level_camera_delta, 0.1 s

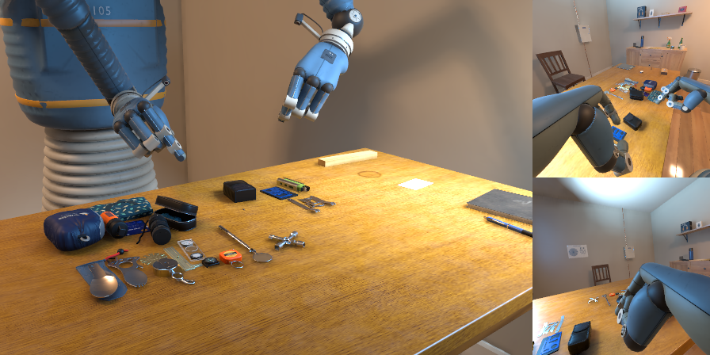R -206 305 1168, 65 64 -40, -13 -42 -90, 0, tips 37 70 129, 32 77 199, 10 70 120, -18 65 107. L 44 241 1285, -47 88 4, 11 1 99, 26, tips 29 -39 176, 30 -111 178, 11 -70 120, -19 -65 106. Camera 404, 0 29 96, 100 -1 0

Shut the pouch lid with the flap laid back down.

R500500499500500500500t500500500i500498500m500500500r500500500 L501499502501499503501t500500500i500500500m500500499r500500500
